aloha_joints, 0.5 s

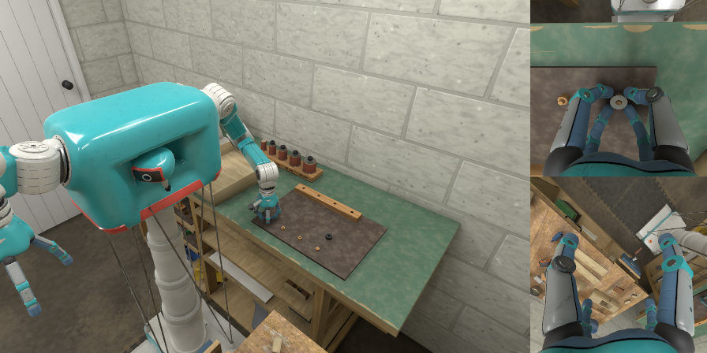R joints 85 105 -59 128 115 -101 -44, 296 -380 455, 1 -9 -100, 2 100 -9, 126, tips 0 -73 123, 72 0 123, 0 72 123, -72 0 123. L joints -23 39 -16 131 28 -94 73, 188 360 26, 1 0 -100, -72 -70 0, 26, tips 0 19 123, 19 0 124, 0 -20 123, -20 0 123. Torso joints 625. Base. Camera 825 -361 901, -55 61 -58, 75 66 -1
[-0.398, 0.677, -0.275, 2.283, 0.481, -1.641, 1.267, 0.20, 0.000, 0.019, 0.123, 0.019, 0.000, 0.124, 0.000, -0.020, 0.123, -0.020, 0.000, 0.123, 1.481, 1.831, -1.029, 2.226, 2.015, -1.763, -0.759, 1.00, 0.000, -0.073, 0.123, 0.072, 0.000, 0.123, 0.000, 0.072, 0.123, -0.072, 0.000, 0.123, 0.625, 0.000, 0.000, 0.000]

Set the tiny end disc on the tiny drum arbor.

[-0.398, 0.677, -0.275, 2.283, 0.480, -1.641, 1.266, 0.04, 0.000, 0.011, 0.121, 0.007, 0.000, 0.119, 0.000, -0.009, 0.119, -0.008, 0.000, 0.119, 1.480, 1.832, -1.029, 2.226, 2.015, -1.763, -0.760, 1.00, 0.000, -0.073, 0.123, 0.072, 0.000, 0.123, 0.000, 0.072, 0.123, -0.072, 0.000, 0.123, 0.625, 0.000, 0.000, 0.000]
